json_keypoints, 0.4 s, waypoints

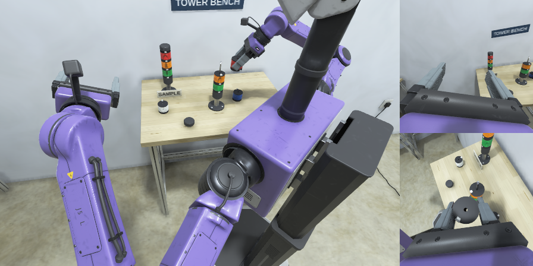R 388 -229 1113, 46 38 -80, 64 -77 0, 51. L 424 328 1259, 83 -55 -7, -54 -77 -34, 94. Base. Camera -63 479 1541, 46 -52 -72, -72 -69 3
{"right": {"points": [333.5, -274.6, 1208.9, 365.6, -201.4, 1112.6, 411.1, -255.8, 1112.5]}, "left": {"points": [324.4, 395.0, 1267.4, 393.0, 284.6, 1239.7, 454.9, 372.3, 1278.3]}, "base": [0.0, 0.0, 0.000]}

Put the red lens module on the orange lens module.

{"right": {"points": [330.5, -246.5, 1235.5, 394.0, -203.2, 1139.4, 406.9, -255.7, 1139.5]}, "left": {"points": [324.2, 395.6, 1267.4, 392.8, 285.3, 1239.6, 454.6, 372.9, 1278.2]}, "base": [0.4, 0.0, 0.000]}
